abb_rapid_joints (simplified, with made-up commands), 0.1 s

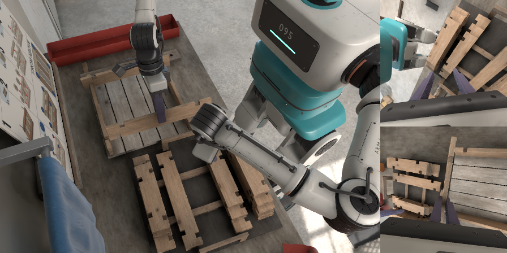R joints 113 33 -117 100 -67 60 67, 472 -85 955, 4 25 -97, -15 -95 -26, 12. L joints 86 35 -83 101 108 -92 8, 378 88 959, -30 -19 -94, 81 48 -35, 62. Torso joints 364. Base. Camera 658 411 1709, -27 -47 -84, -87 49 1
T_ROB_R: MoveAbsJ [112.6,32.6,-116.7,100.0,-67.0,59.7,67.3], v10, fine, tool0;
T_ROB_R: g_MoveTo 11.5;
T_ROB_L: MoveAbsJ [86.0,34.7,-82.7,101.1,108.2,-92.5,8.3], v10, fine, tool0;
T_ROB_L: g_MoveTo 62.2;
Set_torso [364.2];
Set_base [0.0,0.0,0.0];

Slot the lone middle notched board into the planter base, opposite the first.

T_ROB_R: MoveAbsJ [113.2,27.7,-118.1,93.4,-66.7,66.8,65.1], v300, fine, tool0;
T_ROB_R: g_MoveTo 0.5;
T_ROB_L: MoveAbsJ [86.7,36.7,-83.7,109.7,103.6,-94.6,2.2], v400, fine, tool0;
Set_base [-0.2,0.0,0.0];
